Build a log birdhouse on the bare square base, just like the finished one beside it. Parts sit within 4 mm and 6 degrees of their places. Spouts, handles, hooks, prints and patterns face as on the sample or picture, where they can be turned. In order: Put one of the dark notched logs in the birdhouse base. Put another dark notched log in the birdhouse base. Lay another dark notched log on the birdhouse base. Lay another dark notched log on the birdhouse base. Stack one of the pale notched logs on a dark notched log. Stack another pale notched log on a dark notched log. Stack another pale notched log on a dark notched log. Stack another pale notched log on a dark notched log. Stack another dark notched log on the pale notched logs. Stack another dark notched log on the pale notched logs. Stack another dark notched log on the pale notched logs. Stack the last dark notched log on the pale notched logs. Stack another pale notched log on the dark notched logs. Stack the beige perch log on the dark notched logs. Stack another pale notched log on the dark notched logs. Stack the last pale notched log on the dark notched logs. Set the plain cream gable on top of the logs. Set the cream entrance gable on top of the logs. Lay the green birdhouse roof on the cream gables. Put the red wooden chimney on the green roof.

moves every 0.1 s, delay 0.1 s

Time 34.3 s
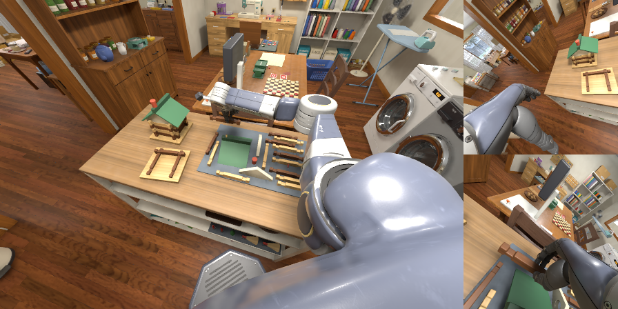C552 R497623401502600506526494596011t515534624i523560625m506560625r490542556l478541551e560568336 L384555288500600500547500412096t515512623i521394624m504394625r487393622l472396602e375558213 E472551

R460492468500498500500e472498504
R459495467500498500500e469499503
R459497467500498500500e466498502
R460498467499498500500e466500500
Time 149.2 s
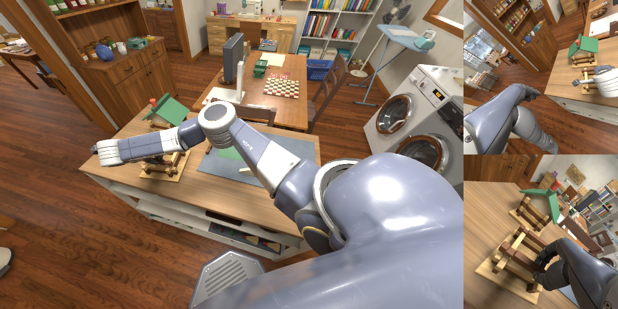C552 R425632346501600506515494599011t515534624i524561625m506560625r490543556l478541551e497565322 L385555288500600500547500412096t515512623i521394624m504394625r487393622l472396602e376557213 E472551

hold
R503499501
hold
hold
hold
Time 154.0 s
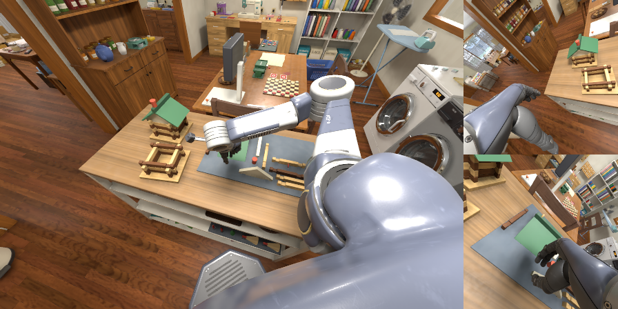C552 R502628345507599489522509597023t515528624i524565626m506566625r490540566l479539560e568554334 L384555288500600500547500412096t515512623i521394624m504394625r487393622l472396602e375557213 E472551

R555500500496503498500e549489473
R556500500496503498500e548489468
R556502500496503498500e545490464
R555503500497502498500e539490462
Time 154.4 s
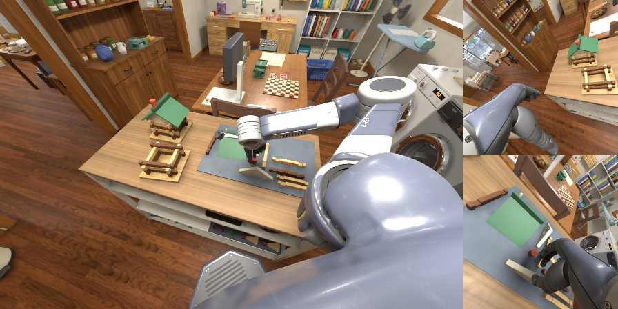C552 R527629345510598482527515595023t515528624i524565626m506566625r490540566l479539560e590550322 L384555288500600500547500412096t515512623i521394624m504394625r487393622l472396602e375557213 E472551

R554507500497502498500e535493461
R553511500497503499500e527496463
R548517500497502499500e523501467
R540522500498501499500e514506477
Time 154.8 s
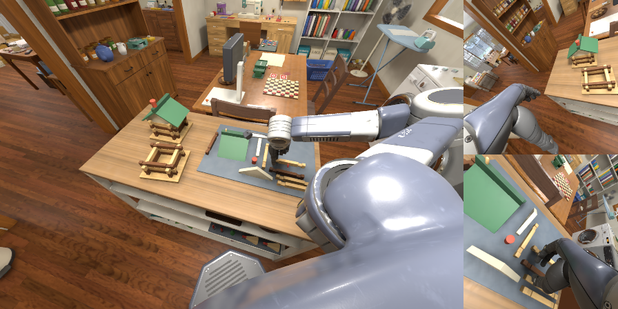C552 R551632345511597477531519593023t515528624i524565626m506566625r490540566l479539560e605548304 L384555289500600500547500412096t515512623i521394624m504394625r487393622l472396602e375557213 E472551

R527526500
R515527500
R506521499
R501513499
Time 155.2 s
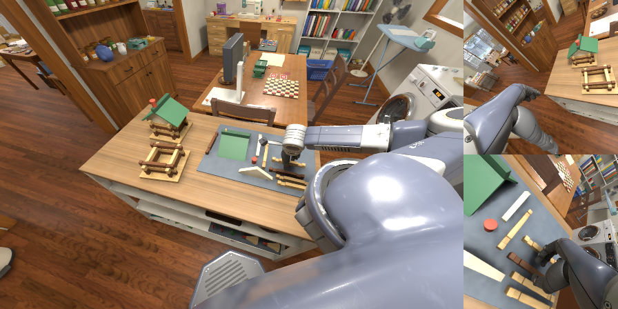C552 R563641345511596475532521592023t515528624i524565626m506566625r490540566l479539560e610552297 L384555289500600500547500412096t515512623i521394624m504394625r487393622l472396602e375557213 E472551

R500505499
R500501499
hold
hold
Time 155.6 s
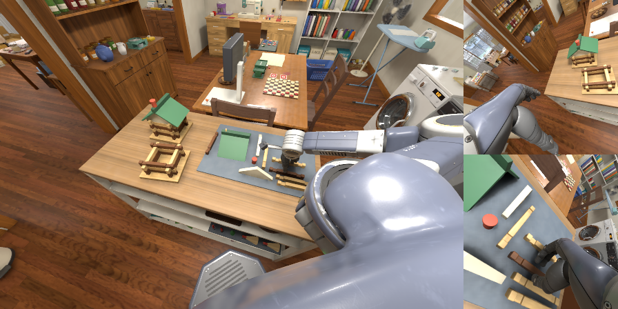C552 R564647345512596475532520593023t515528624i524565626m506566625r490540566l479539560e610555297 L384555289500600500547500412096t515512623i521394624m504394625r487393622l472396602e375557213 E472551

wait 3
R499500499
hold
hold
R500499499
hold
R500501499
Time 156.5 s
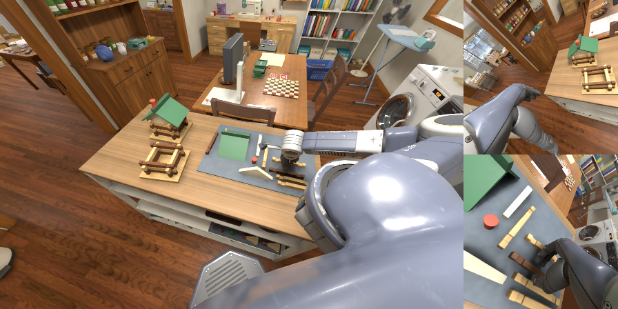C552 R564647345512596475532520593023t515528624i524565626m506566625r490540566l479539560e610555298 L384555289500600500547500412096t515512623i521394624m504394625r487393622l472396602e375557213 E472551

R500504499
R500507499500501500500
R501510499e497506505
R500511499
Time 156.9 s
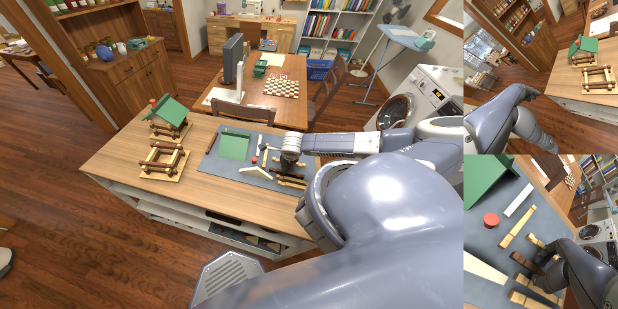C552 R564649345512596475533520592023t515528624i524565626m506566625r490540566l479539560e610557298 L384555289500600500547500412096t515512623i521394624m504394625r487393622l472396602e375557213 E472551

R500509499
R500506499
R500504499
R500503499
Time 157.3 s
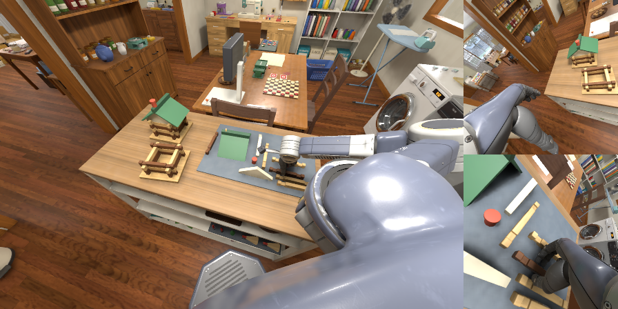C552 R564653345512596475533520592023t515528624i524565626m506566625r490540566l479539560e609559299 L384555289500600500547500412096t515512623i521394624m504394625r487393622l472396602e375557213 E472551

R501501499
hold
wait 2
Rt500505500i500494500m500495500
hold
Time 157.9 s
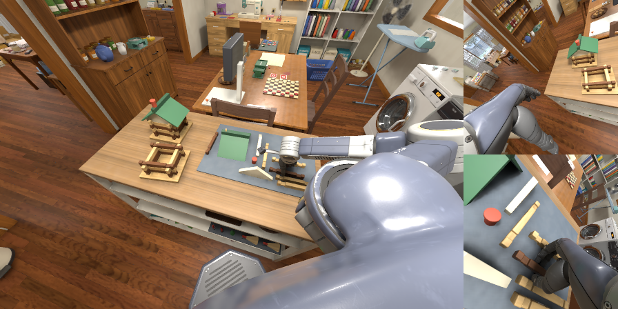C552 R564654345511596475533520592022t515528624i524565626m506565625r490540566l479539560e609560299 L384555289500600500547500412096t515512623i521394624m504394625r487393622l472396602e375557213 E472551

Rt500505500i500494500m500495500
Rt499500500i500498500m500494500
Rt500503499i499497499m500498499
Rt501510497i499495498m500497498r500500499l500500499
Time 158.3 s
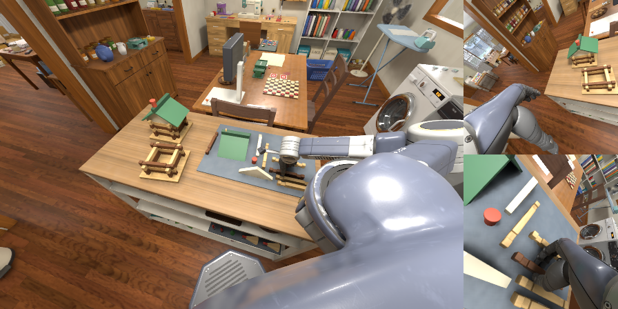C552 R564654345511596475533520592015t515530625i524560626m506559626r490540566l479539560e609560299 L384555289500600500547500412096t515512623i521394624m504394625r487393622l472396602e375557213 E472551

Rt502517495i499493498m500495497r500500497l501500497
Rt502517495i499492498m500494497
R500496499i498492497m499493497r500500497l501500497
R500490499i498491497r500500497
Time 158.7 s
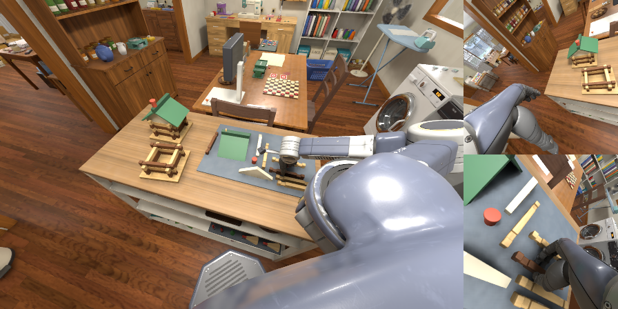C552 R564653345511596475533520592012t515533624i524559626m507560625r490540563l479539557e609560299 L384555289500600500547500412096t515512623i521394624m504394625r487393622l472396602e375557213 E472551

R499479499r500500497l500500498
R497468499500499500500r500500497l500500498e500475498
R491462499500496500500
R482463500501493500500r500501497l500501498
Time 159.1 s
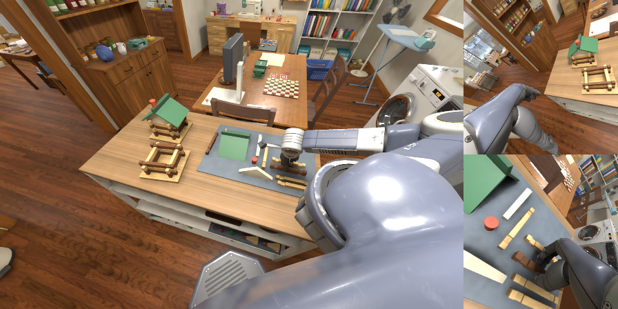C552 R563645345512596475532520592011t515533624i524559626m506560625r491540560l479539555e609554298 L384555289500600500547500412096t515512623i521394624m504394625r487393622l472396602e375557213 E472551

R474468500501490499500
R466473501501486499500
R461478501501483500500r499501499l500501498e484488520
R459483501501482500500e483491522
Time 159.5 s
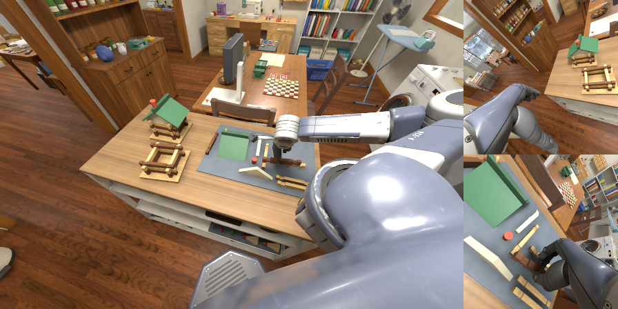C552 R550630346517596479514518597011t515533624i524559626m506560625r491541557l479541552e606546302 L384555289500600500547500412096t515512623i521394624m504394625r487393622l472396602e375557213 E472551

R458488501502482500500e481496524
R456491501502481501500t501515495r500502499e479500525
R456494501502481501500e478502525
R456496501502482501500e476503525
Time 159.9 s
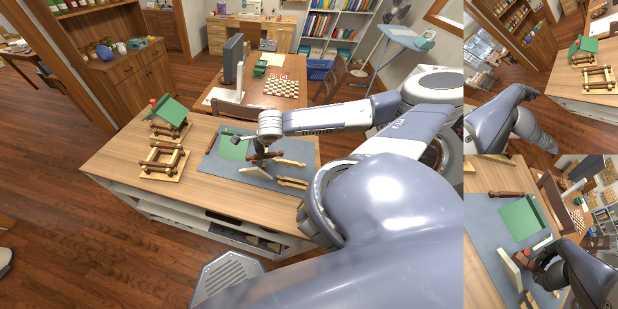C552 R531625347522597487486516598011t515533624i524559626m506560625r490543556l478541551e598543312 L384555289500600500547500412096t515512623i521394624m504394625r487393622l472396602e375557213 E472551

R456498501501482501500e474504524
R456499502501482501500e475504522
R456499501502482501500
R457499501502482501500
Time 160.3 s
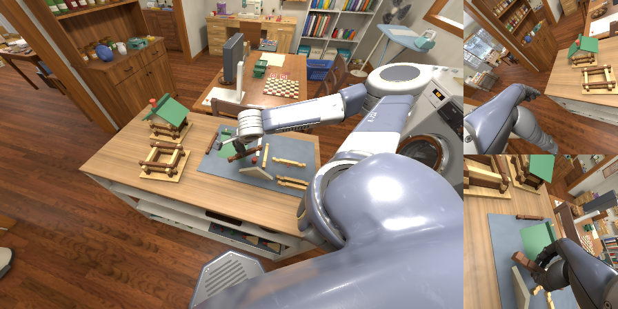C552 R511624349523597495460514590011t515533624i524559626m506560625r490543556l478541551e587544323 L384555288500600500547500412096t515512623i521394624m504394625r487393622l472396602e375557212 E472551

R457499501501481502500
R457499501501481502500e472506515
R457500501502482502500e471504514
R457500501502482502500e472505512
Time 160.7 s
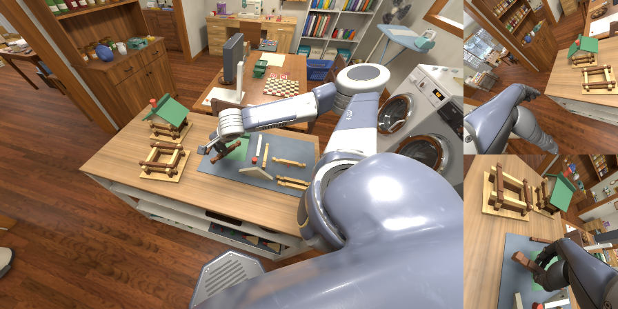C552 R494624350522597503438512578011t515533624i524559626m506560625r490543556l478541551e575547330 L384555288500600500547500412096t515512623i521394624m504394625r487393622l472396602e375557212 E472551

R457499501501482502500e472505510
R457498502501481502500
R457499502501481502500
R457500501501482502500
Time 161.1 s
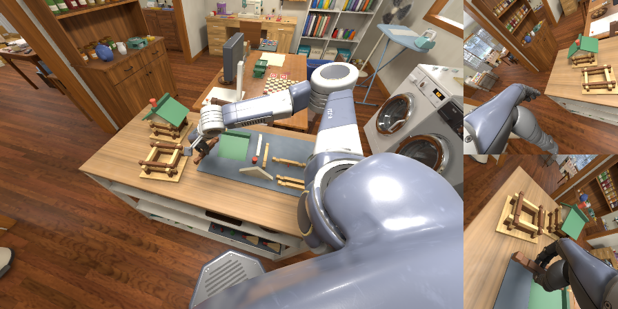C552 R472623352518598511416509554011t515533624i524559626m506560625r490543556l478541551e563549335 L384555288500600500547500412096t515512623i521394624m504394625r487393622l472396602e375557213 E472551

R457499501501482502500e470508506
R456499502501482502500e468508505
R455499502501484502500e466510503
R454501502501487502500e461513501
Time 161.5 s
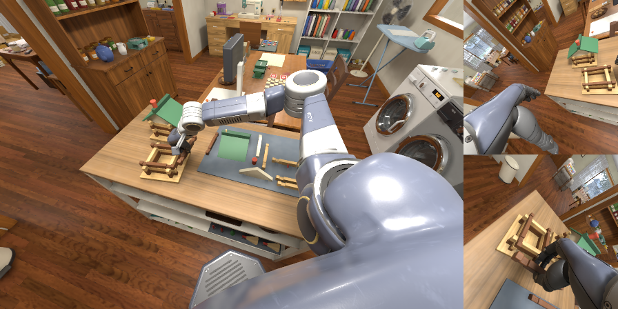C552 R454625353513598516406507533011t515533624i524559626m506560625r490543556l478541551e549554338 L384556288500600500547500412096t515512623i521394624m504394625r487393622l472396602e375558212 E472551

R459503502500492502500e464513499
R470507501500496501500
R484510500
R495510500
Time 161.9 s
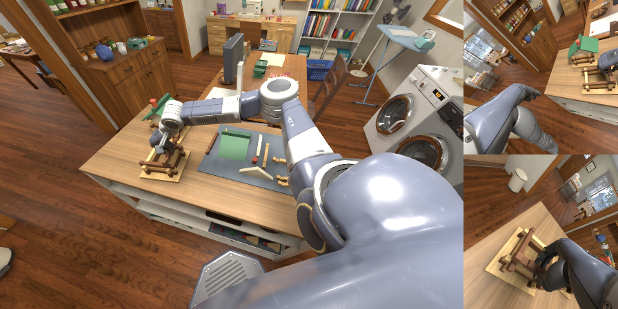C552 R436627354509598517402506519011t515533624i524559626m506560625r490543556l478541551e535558338 L385555288500600500547500412096t515512623i521394624m504394625r487393622l472396602e376557212 E472551

R501508500
hold
hold
hold
hold
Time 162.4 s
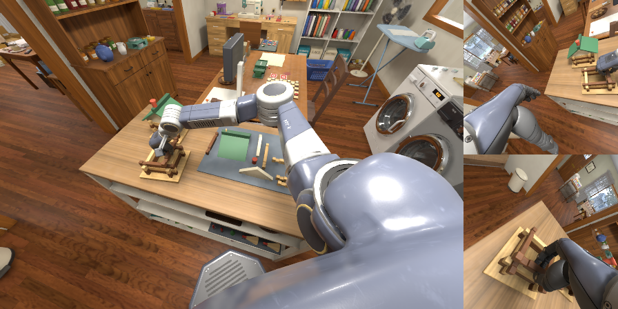C552 R435629354509598517402505519011t515533624i524559626m506560625r490543556l478541551e532560338 L384555288500600500547500412096t515512623i521394624m504394625r487393622l472396602e376557212 E472551

hold
R502499499
R503499499
hold
hold
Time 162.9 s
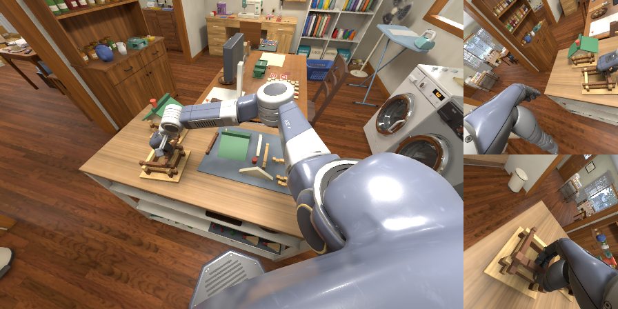C552 R435629354509598517402505520011t515533624i524559626m506560625r490543556l478541551e533560338 L384555288500600500547500412096t515512623i521394624m504394625r487393622l472396602e376557212 E472551

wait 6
R501503500500500499500
R501506500499500498500
R501509500
R501510500
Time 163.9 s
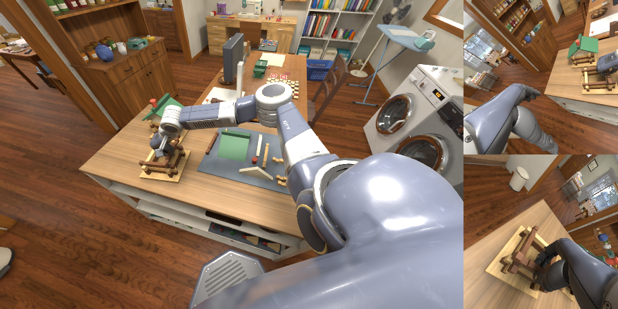C552 R435631354510598517402507519011t515533624i524559626m506560625r490543556l478541551e532561338 L384555288500600500547500412096t515512623i521394624m504394625r487393622l472396602e376557212 E472551

R501509499500500500500
R501507499
R501506499
R501504500
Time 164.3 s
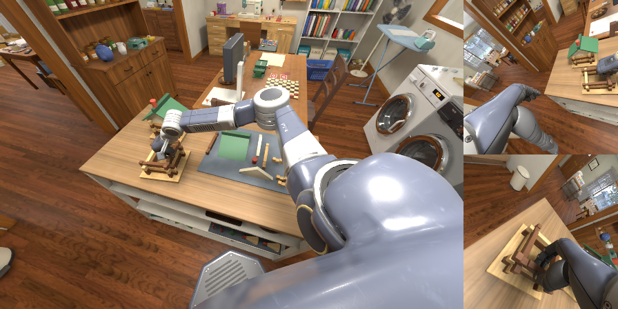C552 R435635354511598516402507519011t515533624i524559626m506560625r490543556l478541551e531564337 L384555288500600500547500412096t515512623i521394624m504394625r487393622l472396602e376557212 E472551

R501502500
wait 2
Rt501507498i499495498m500496498
Rt501500500i500499500m500499500
Rt500499500i500502500m500502500
Rt500498500i500503500m500503500
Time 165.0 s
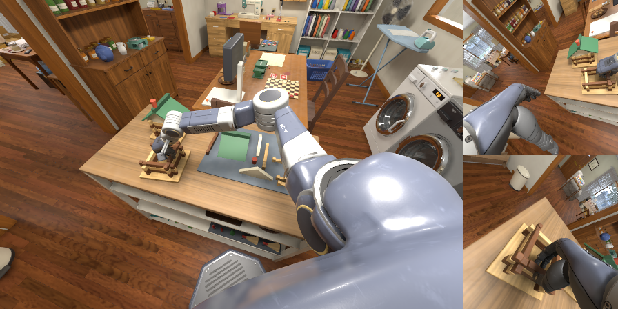C552 R435636354511598516402507520012t514532624i524559626m506560625r490543556l478541551e531565337 L384555288500600500547500412096t515512623i521394624m504394625r487393622l472396602e376557212 E472551

Rt500497500i500504500m500504500
Rt500497500i500504500m500504500
Ri500504500r500498503l500500502
Rr500497504l500499503
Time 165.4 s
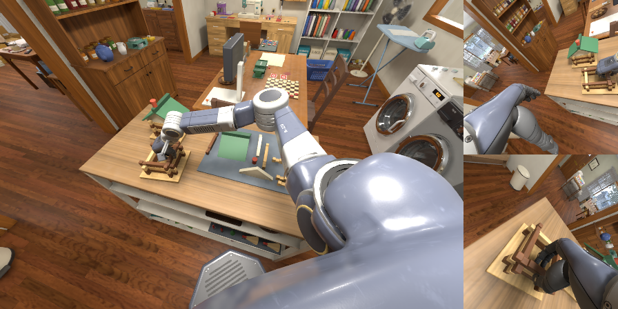C552 R435637354511598516402508520020t514529624i524564626m506564625r490543556l478541551e531565337 L384555288500600500547500412096t515512623i521394624m504394625r487393622l472396602e376557212 E472551

Rr500498506l501498506
Rl500499504
R502496499m501500500l500500503e500496500
R502489499r500500502l500500502e500492500
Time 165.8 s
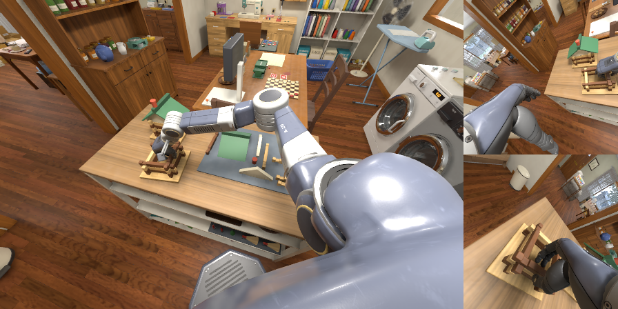C552 R435637354511598516402507519023t514528624i524566626m506566625r490540562l478540556e531565337 L384555288500600500547500412096t515512623i521394624m504394625r487393622l472396602e376557212 E472551

R505482504r500500502e505491501 Le500502502
R513478511r500500502l500500502e512490503
R523480520500501501500r500500502e523493503
R533485530500502503500l501500501e531499503
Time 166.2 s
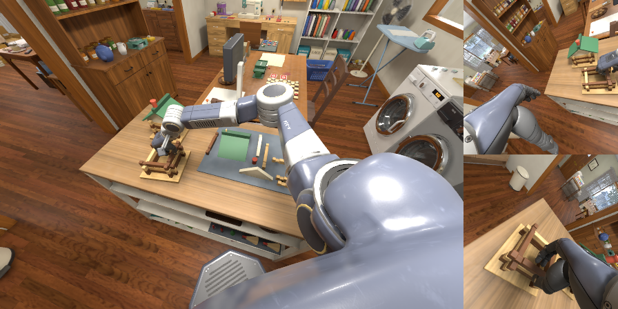C552 R437630357511598516402507520023t514528624i524566626m507566625r490540564l478540558e534560338 L384555288500600500547500412096t515512623i521394624m504394625r487393622l472396602e376557213 E472551

R540493536501502504500e537504502
R542498538501502504500e537509499
R541499538501502503500e533512497
R540501538501503503500e528513496
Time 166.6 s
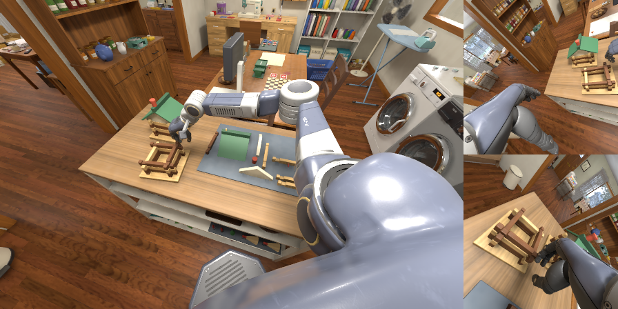C552 R453626371506598517403502522023t514528624i524566626m507566625r490540566l479540559e550561338 L384555288500600500547500412096t515512623i521394624m504394625r487393622l472396602e375557213 E472551

R539507537501503504500e525516495
R538512536501502504500e521519494
R534518531502502503500
R528525525502502502500
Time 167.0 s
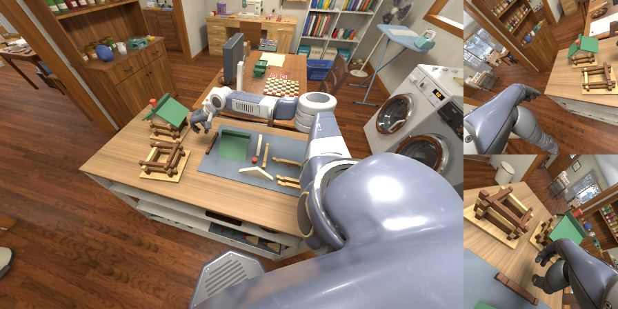C552 R470629388501598518404497526023t514528624i524566626m507566625r490540566l479540559e562568336 L384555288500600500547500412096t515512623i521394624m504394625r487393622l472396602e375558213 E472551

R520530517501502502500
R511531509
R505526503
R501517500e494510499
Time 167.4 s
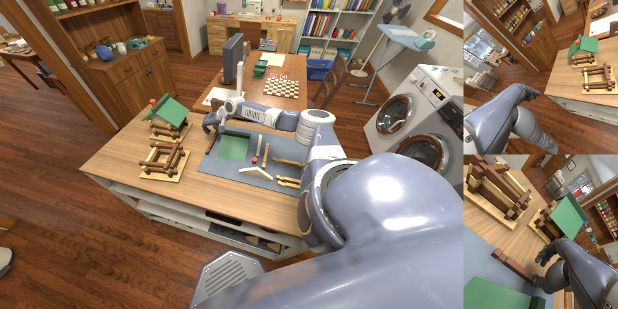C552 R479642397499598520404493529023t514528624i524566626m507566625r490540566l479540559e564579333 L384555288500600500547500412096t515512623i521394624m504394625r487393622l472396602e375558212 E472551

R500509499e496503500
hold
hold
R501499499
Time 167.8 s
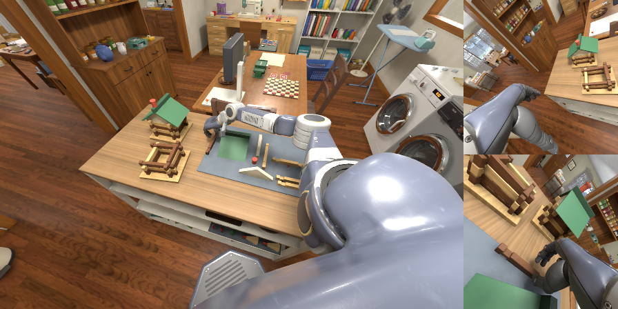C552 R479647397499598520404493529023t514528624i524566626m507566625r490540566l479540559e563581332 L384555288500600500547500412096t515512623i521394624m504394625r487393622l472396602e375557213 E472551

hold
R501501499
R500504499
R500507500
R501510500
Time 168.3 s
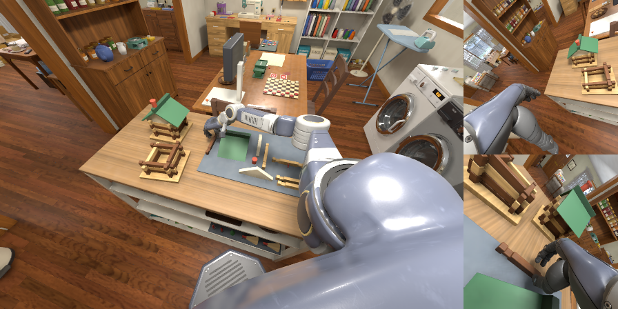C552 R479648397499598520404493528023t514528624i524566626m507566625r490540566l479540559e563582332 L384555288500600500547500412096t515512623i521394624m504394625r487393622l472396602e375557213 E472551

R501511499
R500509499
R500507500
R501505499
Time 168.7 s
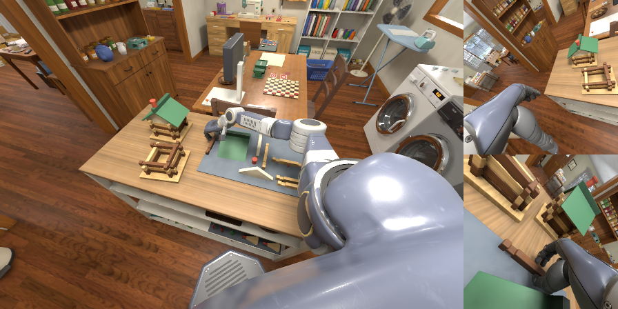C552 R479653397499598520404494529023t514528624i524566626m507566625r490540566l479540559e561585332 L384555288500600500547500412096t515512623i521394624m504394625r487393622l472396602e375557213 E472551

hold
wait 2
Rt501505500i500494500m500495500
hold
Rt500505500i500493500m500494500
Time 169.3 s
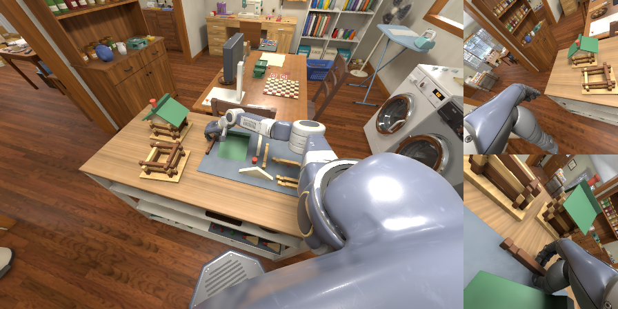C552 R479654397499598520404494529021t515529624i524565626m507564625r490540566l479540559e561586331 L384555288500600500547500412096t515512623i521394624m504394625r487393622l472396602e375557213 E472551

Rt500504500i500493500m500494500
Rt500501500i500497499m500499500
Rt501507498i499496498m499498498
Rt501514495i499494497m499495497r500500497l500500497
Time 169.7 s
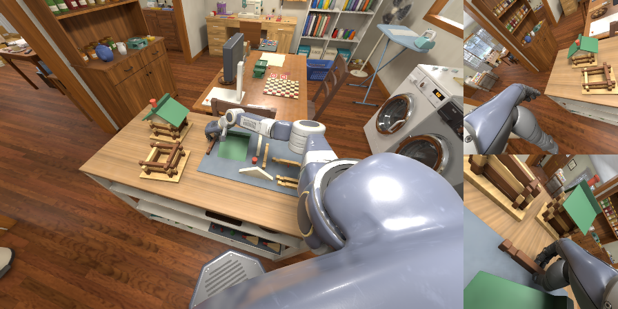C552 R479654397499598520404493529013t515531625i524559626m507559626r490540566l479540559e561586332 L384555288500600500547500412096t515512623i521394624m504394625r487393622l472396602e375557213 E472551

R500500499t502517494i498492497m499493497
R500496499r500500497
R501490499i498491497m500492497r500500497l501500498
R501480499l501501498e504488503
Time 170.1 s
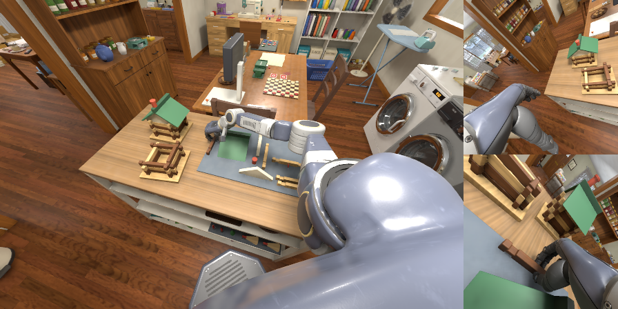C552 R479654397499598520404494528011t515533624i524559626m506560625r490540563l479540557e561585331 L384555288500600500547500412096t515512623i521394624m504394625r487393622l472396602e375557212 E472551

R499469498r500500497l501501498e505481505
R496461497r500500497l500500498e503477506
R491458495500499500500e500476506
R485460492500498500500r500501498l500500498e495478506
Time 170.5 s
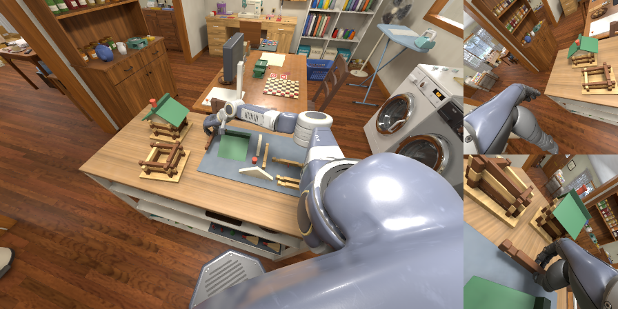C552 R478643397499598520404493529011t515533624i524559626m507559625r490540560l479541554e563578333 L384555288500600500547500412096t515512623i521394624m504394625r487393622l472396602e375557212 E472551

R480466489500497500500e490482506
R475471488e484483507
R469476485500498500500r499501499l500501499e481484506
R464481483500497500500e475487506
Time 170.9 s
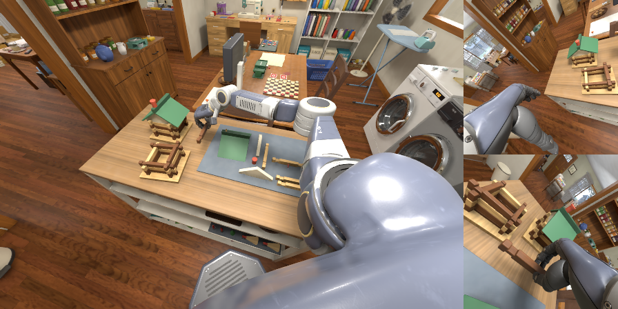C552 R469626393499598520404493525011t515533624i524559626m507559625r490541558l479540552e560569336 L384555288500600500547500412096t515512623i521394624m504394625r487393622l472396602e375557213 E472551

R459485481500497500500e469491505
R456490479500497500500r500501499e464494504
R455494478500497500500e463495502
R454498478500497500500e459496500
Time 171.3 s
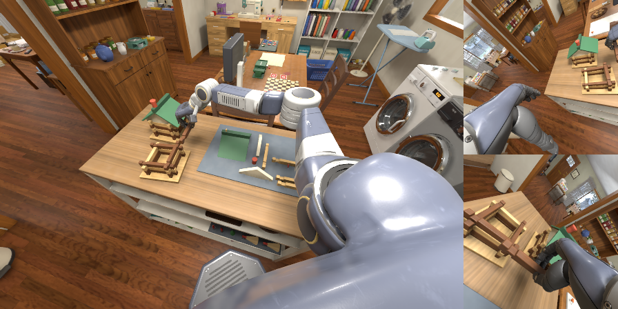C552 R451620385498598520402494521011t515533624i524559626m507559625r490542557l478541551e548564338 L384555288500600500547500412096t515512623i521394624m504394625r487393622l472396602e375558212 E472551

R454499478500497500500
R454499478500497500500
R455500478500497500500
R457503479e458504488
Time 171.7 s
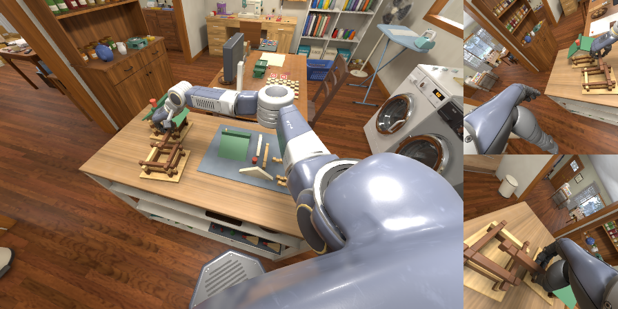C552 R430619376498598519402495517011t515533624i524559626m507559625r490542556l478541551e530563337 L384555288500600500547500412096t515512623i521394624m504394625r487393622l472396602e376557213 E472551

R459508480500498500500e459505484
R468514484e463508485
R480519489
R491518495501500501500
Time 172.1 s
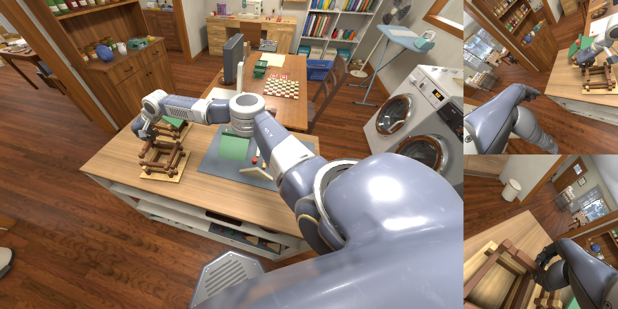C552 R412624368498598519401495514011t515533624i524559626m507559625r490542556l478541551e513565332 L384556288500600500547500412096t515512623i521394624m504394625r487393622l472396602e376558213 E472551

R499513498
R502507500
R502502499
hold
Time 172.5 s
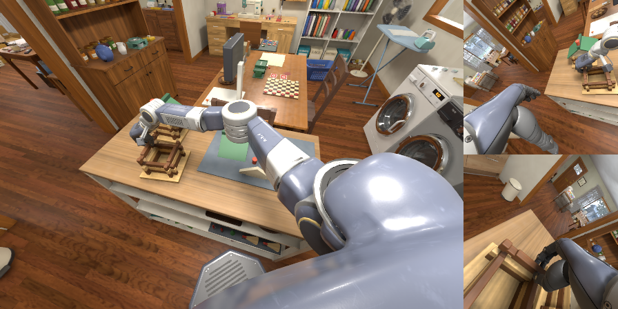C552 R409629367497598520401495514011t515533624i524559626m507559625r490542556l478541551e510569330 L385555288500600500547500412096t515512623i521394624m504394625r487393622l472396602e376557213 E472551

hold
hold
hold
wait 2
R502499499
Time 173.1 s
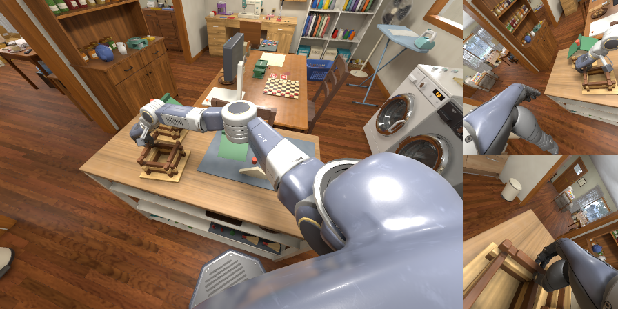C552 R409630367497598520401495514011t515533624i524559626m507559625r490542556l478541551e510569330 L385555288500600500547500412096t515512623i521394624m504394625r487393622l472396602e376557213 E472551

hold
R502501499
R502503499500501500500
R501506499
R501509498
R502510498
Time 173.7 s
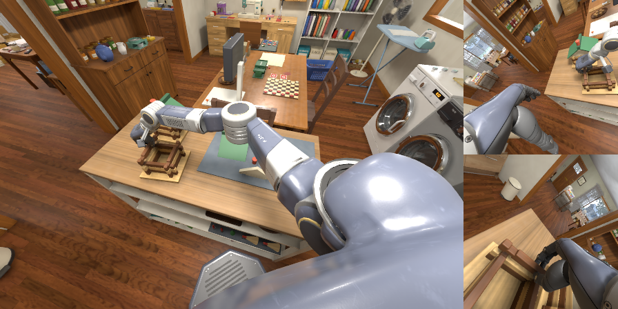C552 R409631367498598520401495515011t515533624i524559626m507559625r490542556l478541551e509570329 L385555288500600500547500412096t515512623i521394624m504394625r487393622l472396602e376557213 E472551

R502509499
R502507500
R502504499
R502502499
